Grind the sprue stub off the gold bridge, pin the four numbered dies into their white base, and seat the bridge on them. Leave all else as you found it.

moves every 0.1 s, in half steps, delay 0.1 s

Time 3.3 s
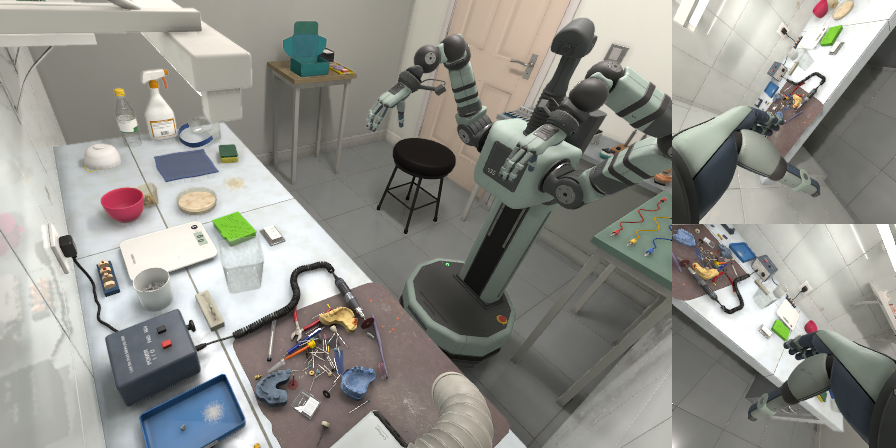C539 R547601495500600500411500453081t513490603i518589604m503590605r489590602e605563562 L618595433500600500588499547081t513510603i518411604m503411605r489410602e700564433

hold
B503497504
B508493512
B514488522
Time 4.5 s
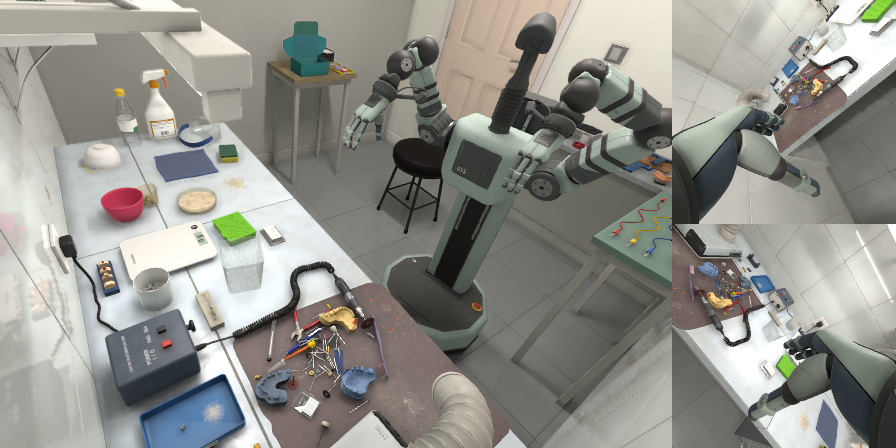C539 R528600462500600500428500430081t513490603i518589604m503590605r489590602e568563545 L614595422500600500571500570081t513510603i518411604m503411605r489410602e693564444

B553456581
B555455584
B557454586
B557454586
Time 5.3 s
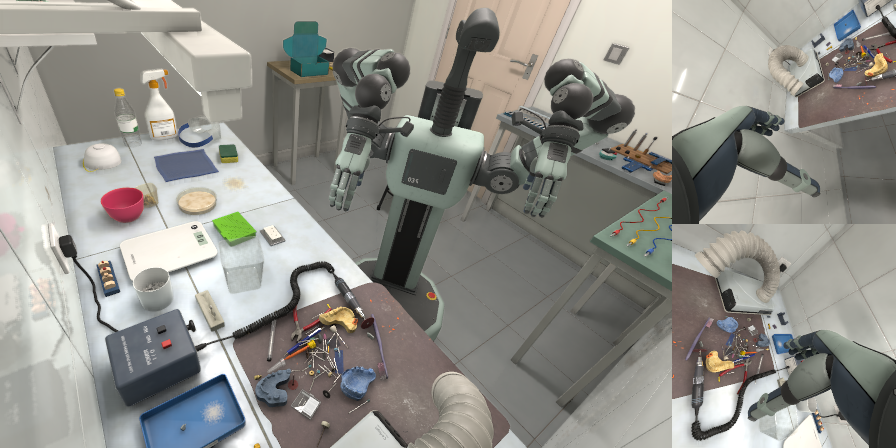C539 R519601399500600500469500405081t513490603i518589604m503590605r489590602e516563491 L613594404500600501530499595081t513510603i518411604m503411605r489410602e673564460

B548460574
B545463568
B541466562
B536469556
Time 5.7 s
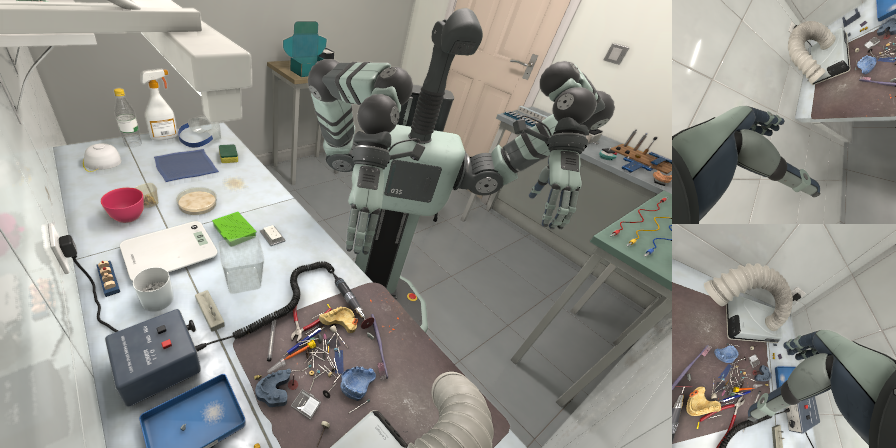C539 R524601371500600500490500401081t513490603i518589604m503590605r489590602e502563460 L616594395500600501510499600081t513510603i518411604m503411605r489410602e663564463

B530473548
B525477540
B520482531
B514487523
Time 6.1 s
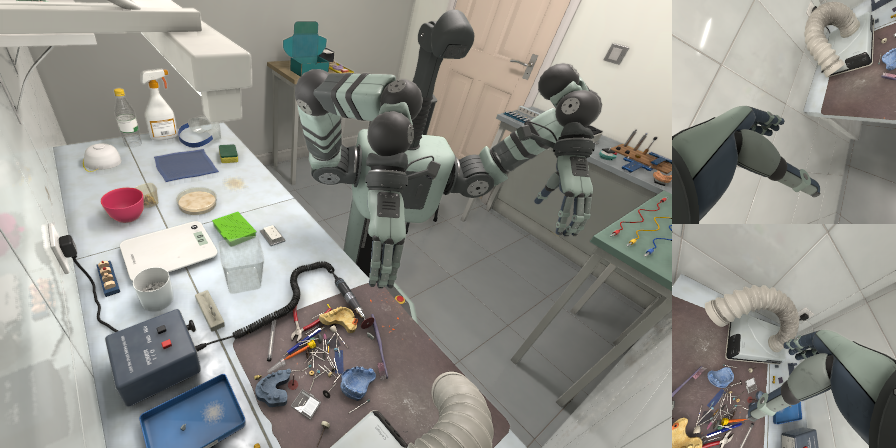C539 R531601354500600500503500400081t513490603i518589604m503590605r489590602e497563438 L618594391500600501496499600081t513510603i518411604m503411605r489410602e655564464

B509493514
hold
hold
hold
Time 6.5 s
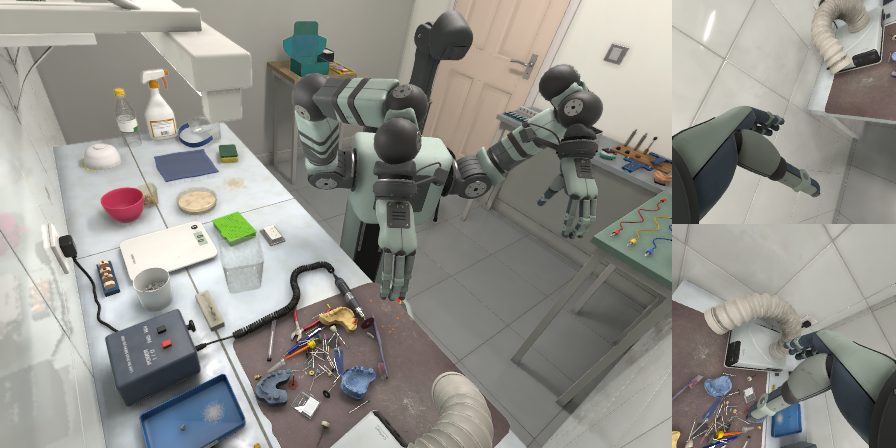C539 R534601350500600500506500400081t513490603i518589604m503590605r489590602e496563430 L619595389500600501493499600081t513510603i518411604m503411605r489410602e653564464

hold
hold
hold
hold
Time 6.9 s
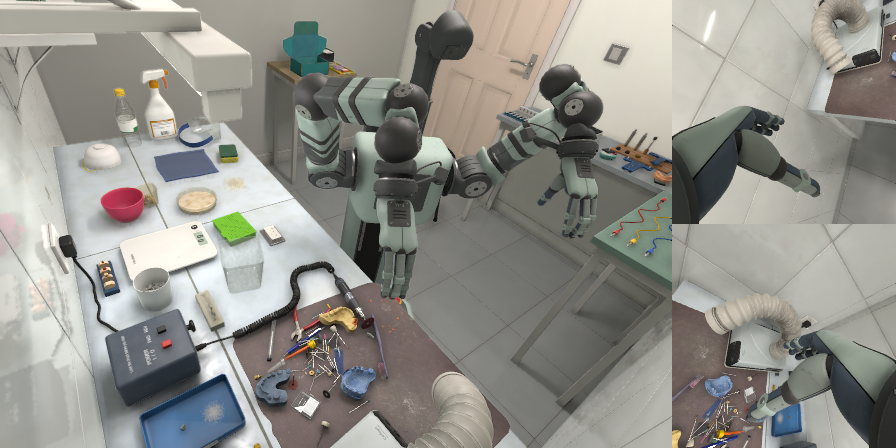C539 R534601350500600500506500400081t513490603i518589604m503590605r489590602e496563430 L620595390500600501493499600081t513510603i518411604m503411605r489410602e653564464

Li501500500r500511501
Lm501500500r500539494
Li502500500m502500500r501552474
Lr502542458
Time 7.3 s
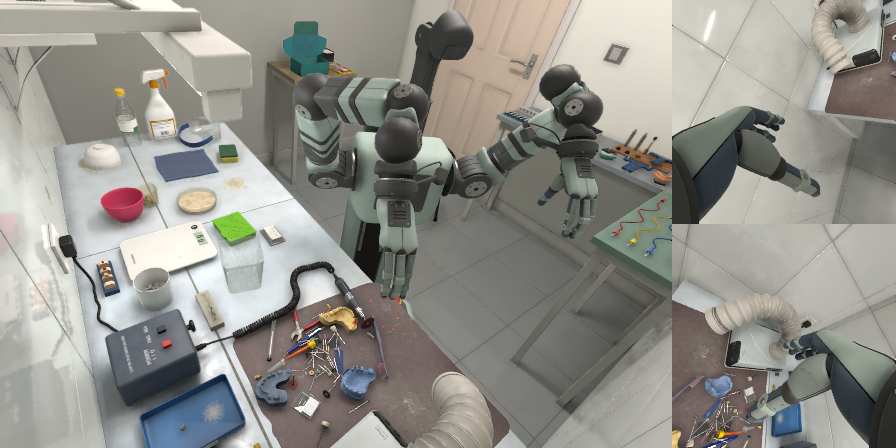C539 R534600350500600500506500400081t513490603i518589604m503590605r489590602e496563430 L620595390500600501493499600081t513510603i519411604m504411605r489435601e653564464

Lr502520460
hold
hold
Lr500500497
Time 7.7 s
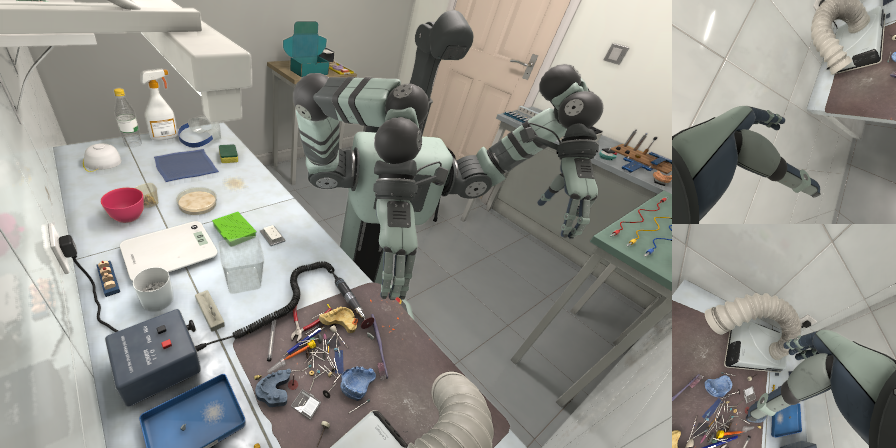C539 R534600350500600500506500400081t513490603i518589604m503590605r489590602e496563430 L620595389500600501493499600081t513511603i520411604m505411605r492466557e653564464

Rm500498500
Ri498500500m500483498r500489501
Ri496500500m500460486r500467495
Ri496500500m501452466r501448473
Ri497500500m502465461r502456458
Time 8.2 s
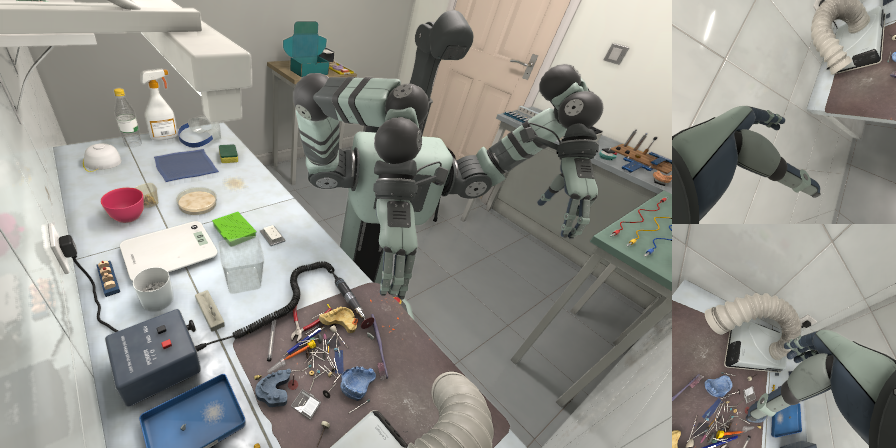C539 R534600350500600500506500400078t513490603i516589604m503571603r489577603e496563430 L620595389500600501493499600081t513511603i520411604m505411605r492466556e653564464

Rm502485471r502477459
Rm501497487
Rr500501492
Rt500501500r500500498 Lt500499500i500503501m500501500
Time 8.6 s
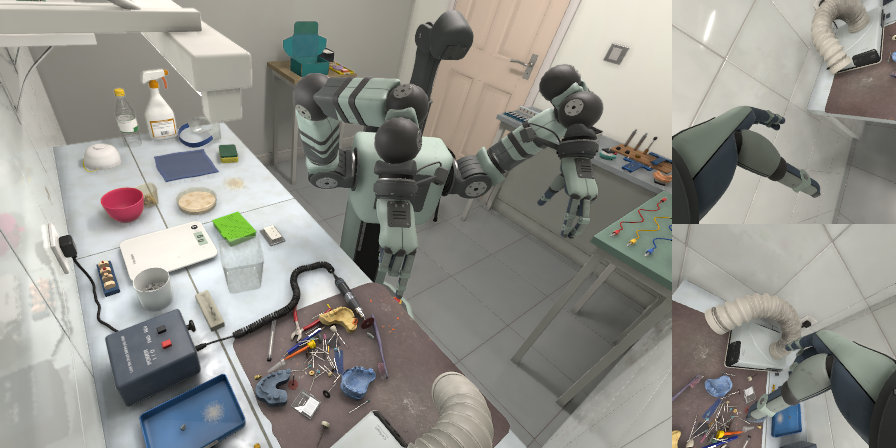C539 R534600350500600500506500400061t513489603i513589604m505536564r492533558e496563430 L620595389500600501493499600081t513511603i520411604m505411605r492466556e653564464

R492506504498506499500t500504501i500497501r500500499 L488504504500504500500t500496501i500507501m500504500
R481516506497516498500t500507501i500493501 L471514504498510499500t500493501i500510501m500508500
R465530508496532499500t500509501i500490501 L446528504498518496500t500491501i500511500m500510500
R451542508494546498500t500511500i500489500 L423540506498526496500t500489501i500510500m500511500
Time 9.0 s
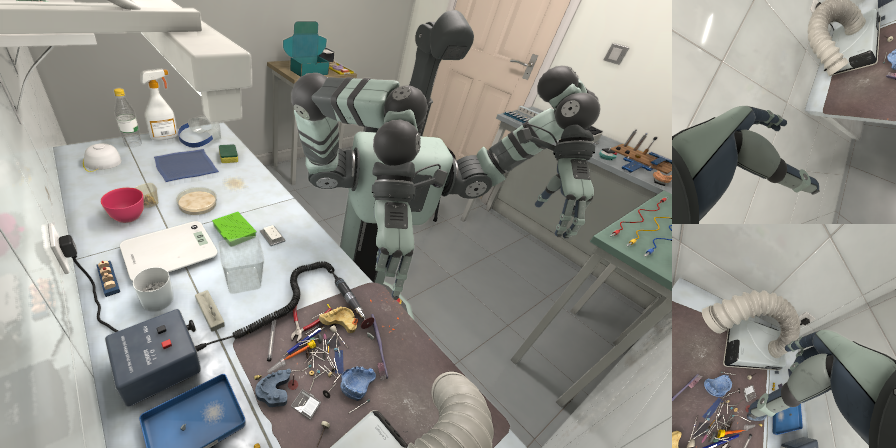C539 R532602351501600499501499400056t513493604i513586605m505537563r492534556e494563430 L617596390500600500496500600078t513507604i520418606m505414605r492466556e653564464

R443552509492554497500t500511500i500490500e488498506 L409548505498532496500t500489500i500510500m500511500
R437558510491558496500t500511500i500490500e498492513 L402554505498534496500t500489500i500511500m500511500
R438558513489560498500t500507500e510492510 L399554506498534496500t500490500i500511500m500511500
R438558513491562499500t500506500i500494500e520494502 L401554507498534496500t500489500i500504500m500511500e476502450
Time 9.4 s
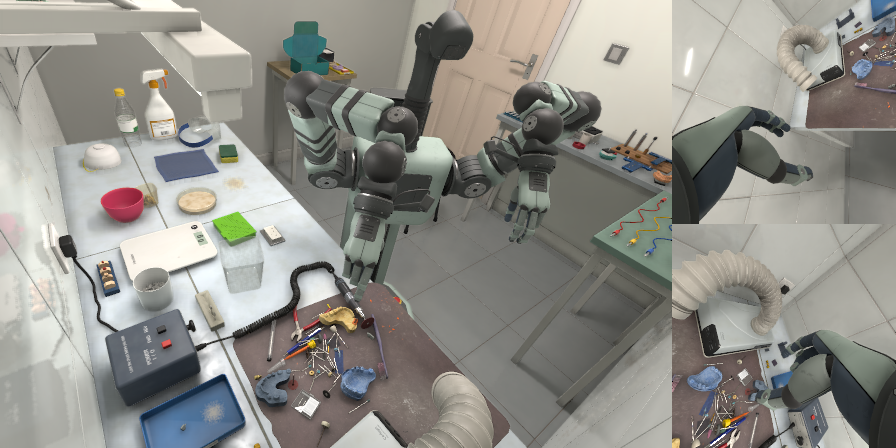C539 R521612352501600494466495406036t513506604i513572605m505537563r492534555e492563432 L600606390503600498517501599052t513494605i520431606m505428605r492466556e652564459

R437556510492562497500i500495500e531496497 L401554507498536496500t500491500i500504500m500505500e474508436
R437556510491560496500t500503500e535498492 L401554507497536498500t500497500i500503500m500505500e465510435
R436554512489560498500t500503500e541500490 L400554504497536498500t500497500
R435548513490560500500t500504500i500496500m500500499e546504486 L401554507498534496500t500496499i500503499m500503499
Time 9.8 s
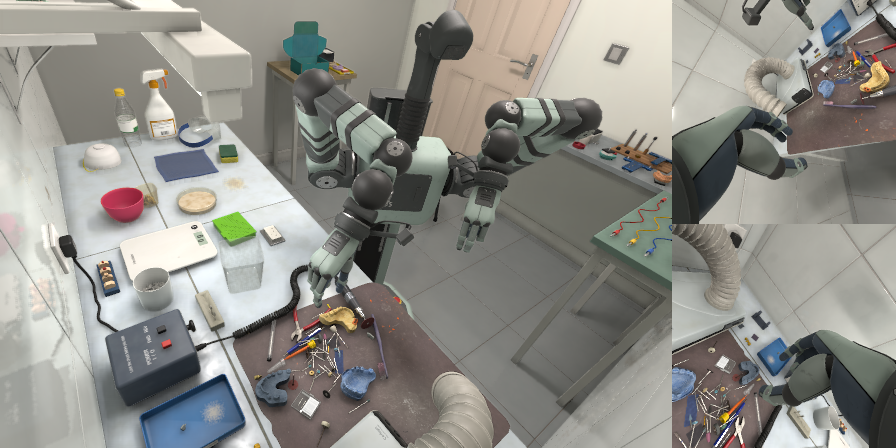C539 R508625354499599488429491430027t513512604i513565605m505537563r492534555e497561432 L579617391506600496541502591034t513484605i520438606m505437605r492466556e645565447

R432542514490562500500t500499500i499500500e550508481 L401554507498534496500t500500499i500501500m500501500
R429538514492562502500t499500500i499500500e543514476 L401554507498534496500t500499500
R425532514492560502500t500501500e539518471 L402554505497534498500i500499500e430506457
R424526515492560504500e540522470 L402554505495536497500
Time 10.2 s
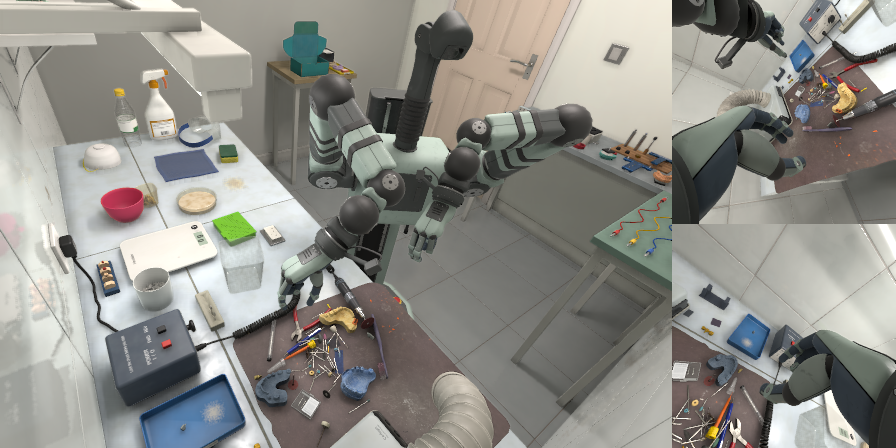C539 R494634356492598483406487468025t513513604i513564605m505537562r492534555e505563429 L558628392507599492562501578030t513482604i520440605m505440605r492466556e633566436

R423524517493560507500t500501500e538528463 L408558507496534495500
R424524515493560507500e535538456 L415564507498532496500
R422524514495560507500e531546451 L432574504498528499500
R425524514495560507500e526556445 L449584504498524499500
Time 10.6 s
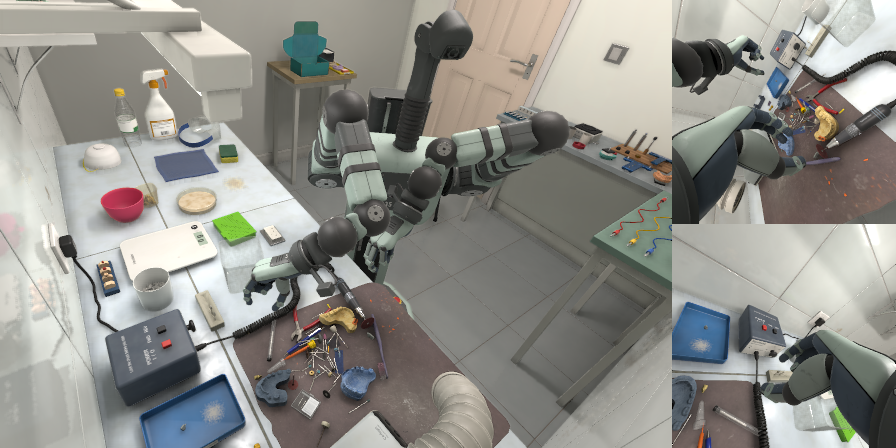C539 R477640359481597484402483511023t513514604i512564605m505537562r492534555e513568422 L539641392509599488579500561030t513482605i520439605m505440605r492466556e617569428

R425524514496560509500e519566440 L469588503498518499500
R424524515496560509500e510576436 L486588503498512499500
R424528515497558508500e500588437 L496574502498508499500
R425536514497556508500e488602436 L501558503500506500500
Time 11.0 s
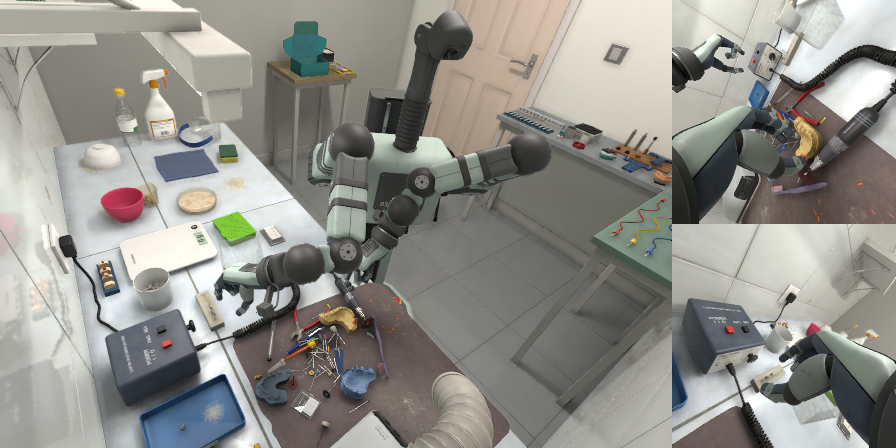C539 R461645362470595492417479552023t513514604i512564605m505537562r492534555e516580411 L531659392508599486587500549030t513482605i520439605m505440605r492466556e609578419

R436548512497546508500e483600447 L502532504
R451558508498532506500 L503512502
R465556508498520503500
R478546507499512502500
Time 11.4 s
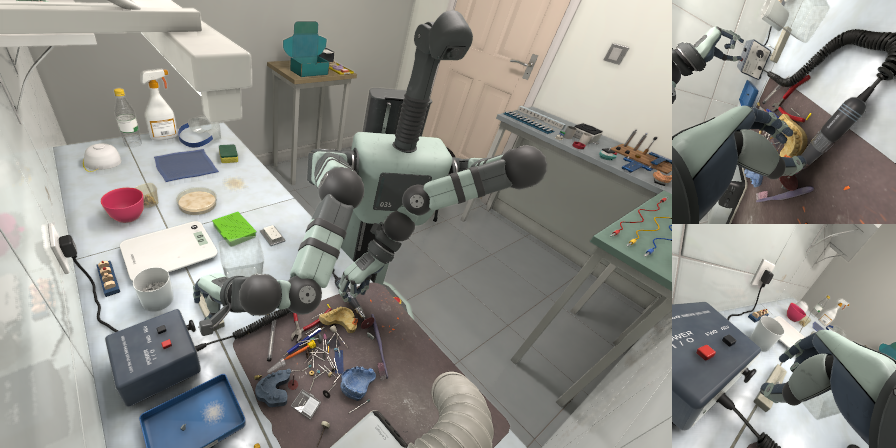C539 R447655364465593502440476576023t513514604i512564605m505537562r492534555e513599400 L531667392508599486588499547030t513482605i520439605m505440605r492466556e608582416

R489528505
R498512503
hold
L501498503
